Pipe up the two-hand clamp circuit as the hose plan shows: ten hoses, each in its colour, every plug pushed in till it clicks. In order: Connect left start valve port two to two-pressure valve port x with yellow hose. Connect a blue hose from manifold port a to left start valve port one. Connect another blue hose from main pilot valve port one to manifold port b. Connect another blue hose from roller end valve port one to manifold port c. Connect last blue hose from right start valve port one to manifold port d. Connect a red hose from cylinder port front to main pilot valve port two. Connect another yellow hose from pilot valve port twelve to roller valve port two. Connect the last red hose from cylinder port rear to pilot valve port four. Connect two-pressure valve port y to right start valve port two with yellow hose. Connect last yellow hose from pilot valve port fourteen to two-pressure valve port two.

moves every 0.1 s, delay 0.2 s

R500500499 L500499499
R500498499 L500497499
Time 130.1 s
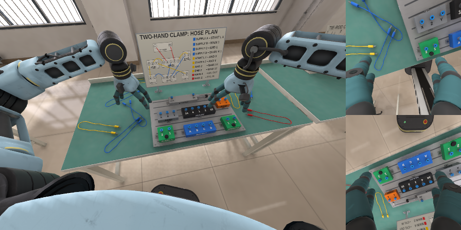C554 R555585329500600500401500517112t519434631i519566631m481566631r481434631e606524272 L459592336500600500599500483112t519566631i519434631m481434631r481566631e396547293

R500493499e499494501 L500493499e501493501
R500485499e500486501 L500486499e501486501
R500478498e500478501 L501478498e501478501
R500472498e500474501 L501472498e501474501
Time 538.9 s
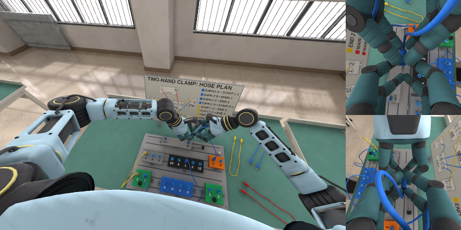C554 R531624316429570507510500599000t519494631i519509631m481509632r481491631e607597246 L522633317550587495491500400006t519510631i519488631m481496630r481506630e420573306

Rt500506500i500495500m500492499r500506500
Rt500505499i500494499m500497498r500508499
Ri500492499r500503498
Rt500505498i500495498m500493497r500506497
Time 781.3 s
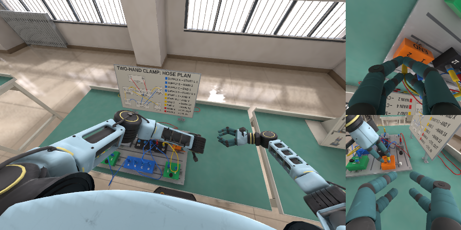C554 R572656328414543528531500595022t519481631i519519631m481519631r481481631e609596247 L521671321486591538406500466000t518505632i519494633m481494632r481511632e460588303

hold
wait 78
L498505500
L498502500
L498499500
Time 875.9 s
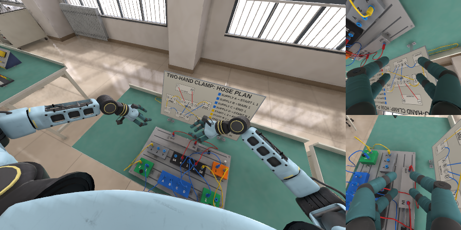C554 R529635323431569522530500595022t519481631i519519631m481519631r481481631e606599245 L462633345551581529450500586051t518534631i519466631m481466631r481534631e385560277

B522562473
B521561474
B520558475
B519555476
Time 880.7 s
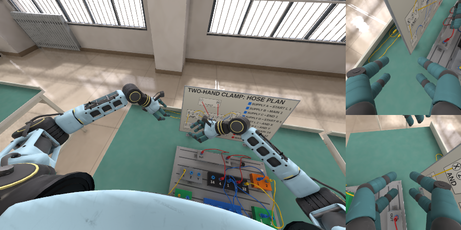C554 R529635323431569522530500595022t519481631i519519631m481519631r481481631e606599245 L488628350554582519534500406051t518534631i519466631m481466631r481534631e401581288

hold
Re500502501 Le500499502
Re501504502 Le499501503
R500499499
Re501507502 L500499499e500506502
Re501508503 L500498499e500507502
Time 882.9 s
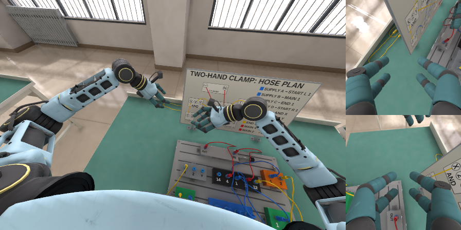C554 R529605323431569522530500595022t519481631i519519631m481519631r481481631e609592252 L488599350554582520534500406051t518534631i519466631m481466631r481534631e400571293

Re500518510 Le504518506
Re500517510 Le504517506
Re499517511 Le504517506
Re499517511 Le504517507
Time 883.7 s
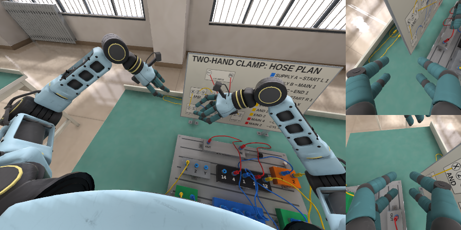C554 R529589323431569522530500595022t519481631i519519631m481519631r481481631e609588259 L488582350554582519534500406051t518534631i519466631m481466631r481534631e402567297

Re498516512 Le506517507
Re498515512 Le506516507
Re498515512 L500500499e507516507
Re497515512 Le507516507
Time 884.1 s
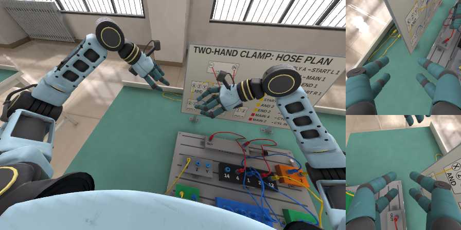C554 R529579323431569522530500595022t519481631i519519631m481519631r481481631e609584264 L488573350554582519534500406051t518534631i519466631m481466631r481534631e404564300

Re497514512 Le507515507
R500500499e497513511 Le507514506
Re497511510 Le506512506
Re498510508 Le506510505
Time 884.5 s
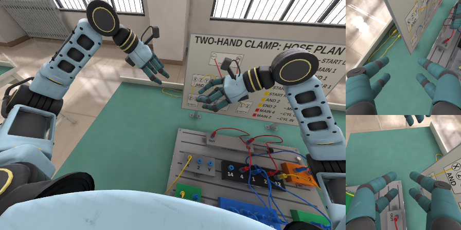C554 R529571323431569522530500595022t519481631i519519631m481519631r481481631e608580268 L488564350554582519534500406051t518534631i519466631m481466631r481534631e406560302

Re498508507 Le505509504
Re498507506 L500500499e504508503
R500500499e498506505 Le504507503
Re498505504 Le503506502
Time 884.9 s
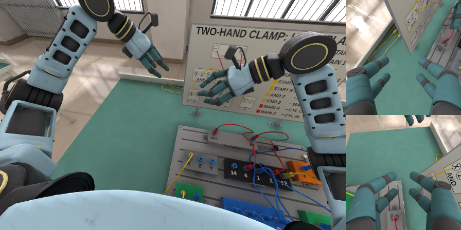C554 R529564323431569522530500595022t519481631i519519631m481519631r481481631e607577270 L488557350554582519534500406051t518534631i519466631m481466631r481534631e408557304

Re499504504 L500500498e503504502
Le503504502
hold
hold
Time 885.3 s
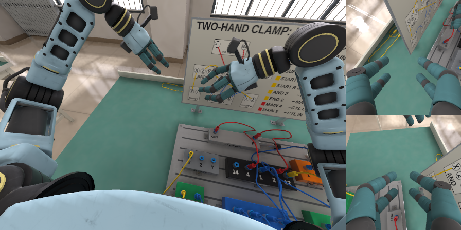C554 R529561323431569522530500595022t519481631i519519631m481519631r481481631e607575272 L488554350554582519534500406051t518534631i519466631m481466631r481534631e409555304

hold
L500506504501498499500t500495500i500505500m500505500r500495500
L500514511501496499500
L499525520501492498500t500495500i500505500m500505500r500495500
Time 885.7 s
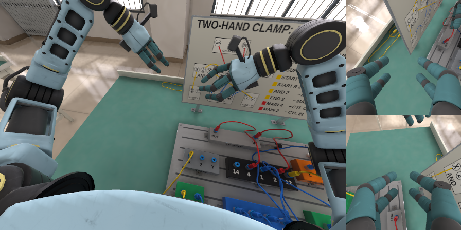C554 R529561323431569522530500595022t519481631i519519631m481519631r481481631e607575272 L488554350554582520535500406050t518533631i519467631m481466631r481533631e409556304

L499533528501490497500t500495500i500505500m500505500r500495500
L498543536502487496500t500495500i500505500m500505500r500495500
L498551542503484496500t500494500i500505500m500505500r500495500
L498555545503483496500t500494500i500505500m500505500r500495500
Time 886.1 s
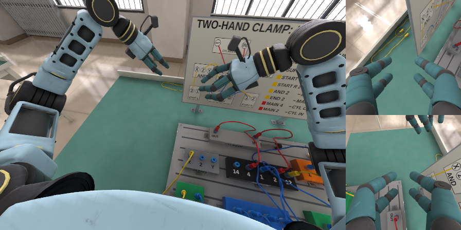C554 R529561323431569522530500595022t519481631i519519631m481519631r481481631e607575272 L488568362554579528547499412036t518525631i519473631m481473631r481527631e408561303

L498557546504482496500t500494500i500505500m500505500r500495500
L498557546504482496500t500494500i500505500m500505500r500495500
L498556545505483496500t500494500i500505500m500505500r500495500e511521500
L499552540505485497500t500494500i500505500m500505500r500495500e513517502
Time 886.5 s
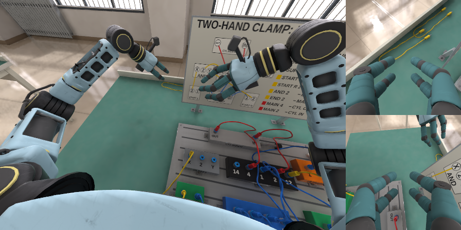C554 R529561323431569522530500595022t519481631i519519631m481519631r481481631e607575272 L487585377551576540563499422024t518519631i519478631m481478631r481522631e410569302

L499546534504487497500t500494500i500505500m500505500r500495500
L499530521503491498500t500494500i500505500m500505500r500495500
Li500505500m500505500r500495500
R500500498 Li500505500m500505500r500495500
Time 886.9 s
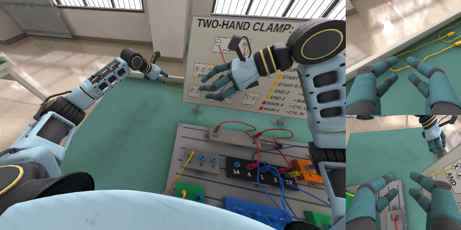C554 R529560323431569522530500595022t519481631i519519631m481519631r481481631e607574272 L486602390546573550574499433012t518512631i519484631m481484631r481516631e415574303

L500500499i500505500m500505500r500495500
Lt500498499i500502499m500502499r500498499
L501502500t500494497i500509496m500508496r500492496
L502511505t500501500i500502500m500502500r500499500
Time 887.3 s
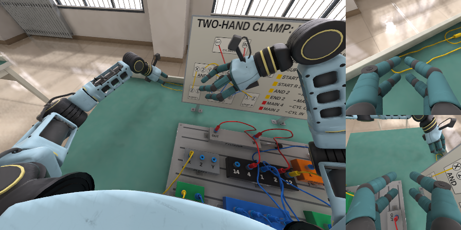C554 R529560323431569522530500595022t519481631i519519631m481519631r481481631e607575272 L486603391546572552575500434003t518509631i519489631m481489631r481511631e415574303

L503520510501499500500t500502501
L504523512500498500500r500502502
L506519512i500499501
L507514510
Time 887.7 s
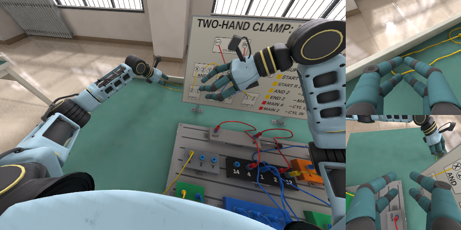C554 R529560323431569522530500595022t519481631i519519631m481519631r481481631e607575272 L487608394545572553576500435002t518509631i519491631m481491631r481510631e418576303

L507511508
L504507504501500500500
hold
hold
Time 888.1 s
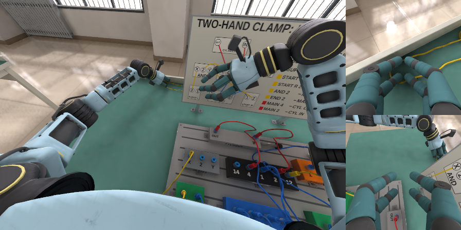C554 R529560323431569522530500595022t519481631i519519631m481519631r481481631e607575272 L489613398545572553576500435003t518509631i519490631m481491631r481510631e422577305

hold
L491501499
L481500499
L467501498
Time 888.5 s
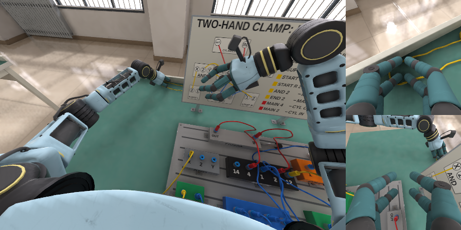C554 R529560323431569522530500595022t519481631i519519631m481519631r481481631e607575272 L489613398545572553576500435003t518509631i519490631m481491631r481510631e422578305

L457501496
L450501494499500501500
L448501491497500503500m500499501e471493486
L450501485493500506500e474488489
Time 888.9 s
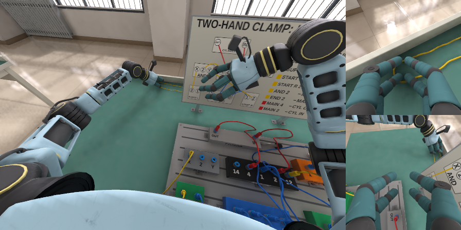C554 R529560323431569522530500595022t519481631i519519631m481519631r481481631e607575272 L475613397545572553576500435003t518509631i519490631m481491631r481510631e413578301

L453501478488500510500
L456502473484500514500
L458503470482500516500
L458503469482500516500m500498501
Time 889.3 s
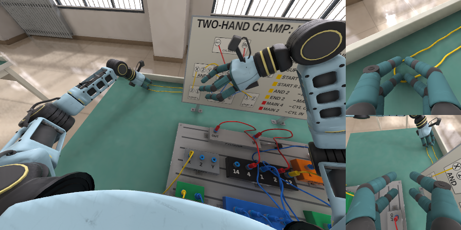C554 R529561323431569522530500595022t519481631i519519631m481519631r481481631e607575272 L456614389535584542577500436003t518509631i519490631m481491631r481510631e405573297

L459503467483500514500r500500501
L461503464484500513500
L465503461486500512500m500497501
L469503457488500510500
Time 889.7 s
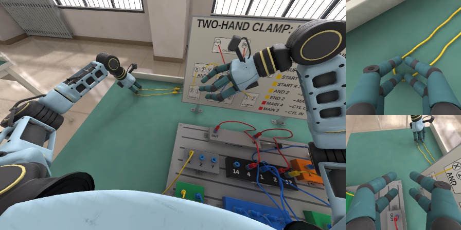C554 R529561323431569522530500595022t519481631i519519631m481519631r481481631e607575272 L444615378522594526577500436003t518509631i519490631m481491631r481509631e400569294

L471503455491500507500
L472502453494501504500
L473502452498503501500r500502501
L474501452503508496500
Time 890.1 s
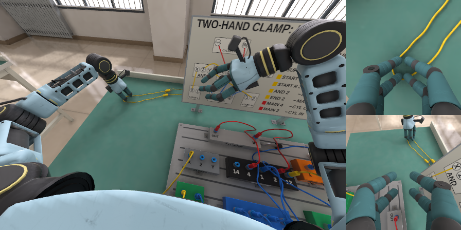C554 R529561323431569522530500595022t519481631i519519631m481519631r481481631e607575272 L433615363512598516576501435003t518509631i519490631m481490631r481508631e391565286

L474501451507514491500r500503501
L475500451509519488500
L477500450509523487500e483448443
L479500450506525489500r500504501e492455451
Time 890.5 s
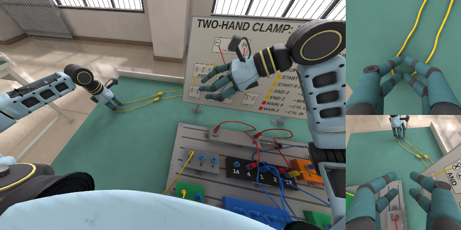C554 R529561323431569522530500595022t519481631i519519631m481519631r481481631e607575272 L425615346522595521566501425003t518509631i519490631m481490631r481508631e379552266

L481501450503524492500m500499500
L483502449501521496500
L484502448500516498500r500504501
L485502447499510499500
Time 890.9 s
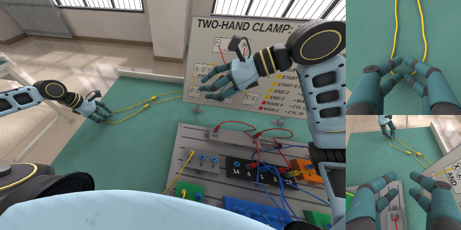C554 R529561323431569521530500595022t519481631i519519631m481519631r481481631e607575272 L418614329537591519542502409003t518509631i519490631m481490631r481508631e378537249

L484502448r500505502
L485502448r500506502
L485502450m500500501
L488502457
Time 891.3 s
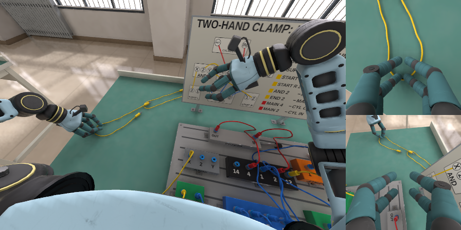C554 R529561323431569522530500595022t519481631i519519631m481519631r481481631e607575272 L413614310539591516534502406003t518509631i519490631m481489631r481508630e381527235

L491502467r500506502
L495502480m500500501r500506502
Lr500506502
hold
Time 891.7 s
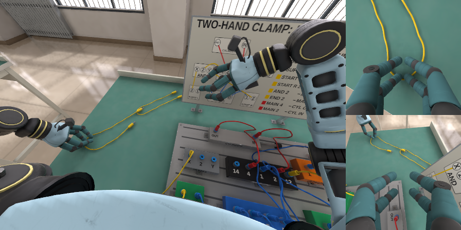C554 R529561323431569522530500595022t519481631i519519631m481519631r481481631e607575272 L409614298539591516534501406003t518509631i519490631m481490631r481509631e386523226

hold
hold
hold
R500497499 L500500498r500505502
R500494499e499495501 L500496498e499497501
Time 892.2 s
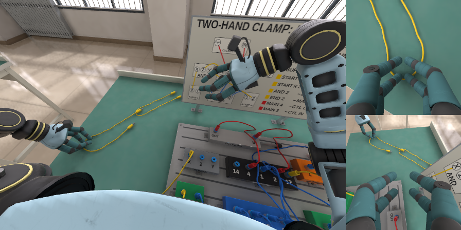C554 R529561323431569522530500595022t519481631i519519631m481519631r481481631e607575272 L409614298539591515534501406003t518509631i519490631m481490631r481510631e386523225

R500489499e499490500 L500491498e499491501
R500484499e500484500 L501485498m500499500e499485501
R501480499e500480500 L501480499m500500499r500501500e499480501
R501476499e500476500 L501475499r500497499e500477501
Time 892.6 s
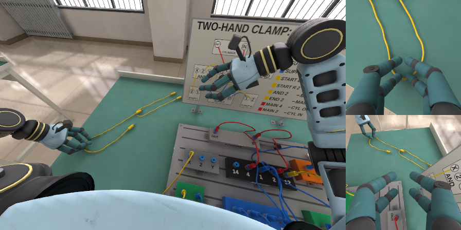C554 R529560323431569522530500595022t519481631i519519631m481519631r481481631e607575272 L409615298540591515534500406003t518509631i519490631m481490632r481514633e386523225

R501472499e499473501 L500471499r500496499e500475500
R500468499e499471502 L500468499r500496499e501473498
R500469498e499471502 L501469499e501473499
R501472498e500473501 L501472499e500474500
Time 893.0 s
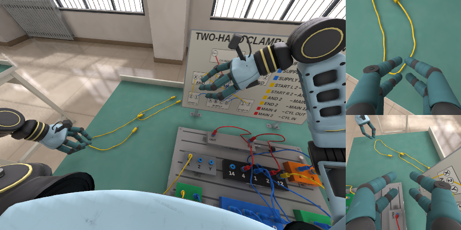C554 R529559323431569522530500595022t519481631i519519631m481519631r481481631e607574273 L409614298540591515534500406003t518509631i519490631m481490631r481511632e386523224

R501475498e500475500 L501474499e500475501
R501475499e500476500 L501475499e500476501
R501476499e500476500 L501476499e500476501
R501477499e500477500 L500477499e499477501
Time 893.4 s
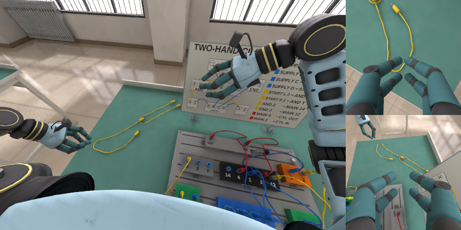C554 R529559323431569522530500595022t519481631i519519631m481519631r481481631e607574273 L409613298540591515534500406003t518509631i519490631m481490631r481510632e387523224

R501476499e500476500 L500476499e499476501
R500474499e500475500 L500474499e500475500
R500474499e500475500 L501474499e500475500
R501475498e500476500 L501475498e500476501
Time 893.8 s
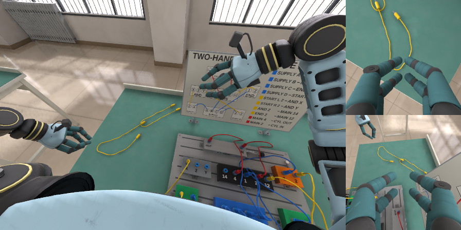C554 R529559323431569522530500595022t519481631i519519631m481519631r481481631e607574273 L409613298540591515534500406003t518509631i519490631m481490631r481510632e387523224

R501476498e500477500 L501476499e499476501
R501475498e500476500 L501475499e500476500
R501477499e500477500 L501476499e499477501
R501476499e500476500 L500475499e500476500
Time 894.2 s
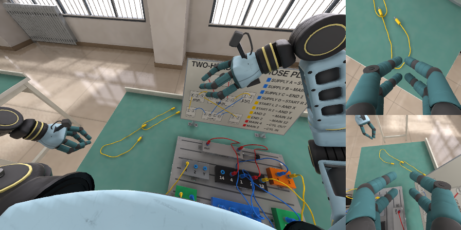C554 R529558323431569522530500595022t519481631i519519631m481519631r481481631e607575273 L409613298540591515534500406003t518509631i519490631m481490631r481510632e387524224

R501476499e500476500 L500476499e499476501
R501475499e500475500 L500475499e500475501
R501476498e500476500 L501476498e499476501
R500476498e500476500 L501475498e500476501
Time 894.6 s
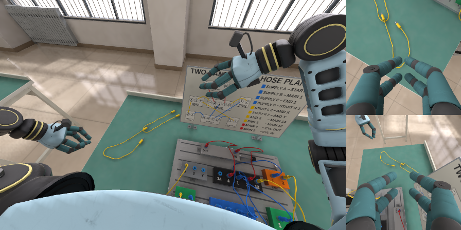C554 R529559323431569522530500595022t519481631i519519631m481519631r481481631e607574273 L409613298540591515534500406003t518509631i519490631m481490631r481510632e387523224

R500475498e500476500 L501475499e500476500
R501475499e500476501 L501475499e500476501
R501476499e500476500 L501475499e500477501
R501477499e500477500 L501476499e499477501
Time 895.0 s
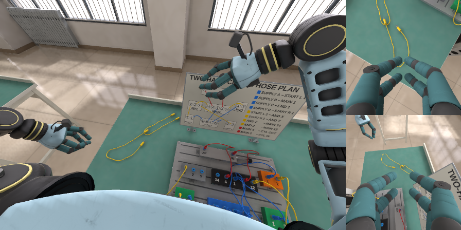C554 R529558323431569522530500595022t519481631i519519631m481519631r481481631e607575273 L409613298540591515534500406003t518509631i519490631m481490631r481510632e387524224

R501475498e500476500 L500475499e499477500
R501474498e500475500 L500475498e499476501
R501474498e500474500 L501474498e499474501
R501476499e500475499 L501475499e499474502
